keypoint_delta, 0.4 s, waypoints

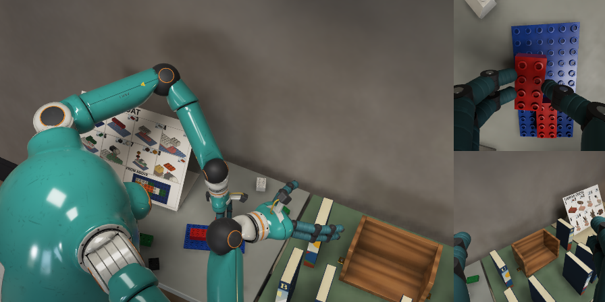R 238 904 804, 82 21 53, 53 4 -85, 126, tips 0 -75 146, 12 74 147, -12 74 147. L 72 1370 1152, 16 99 5, -16 7 -98, 25, tips 0 21 144, 12 -21 146, -12 -21 146. Base. Camera 1439, 4 68 73, 100 -6 0

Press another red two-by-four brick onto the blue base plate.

R500500500 L506507480479500514468504485t500469484i500525490m500525490 B500500500
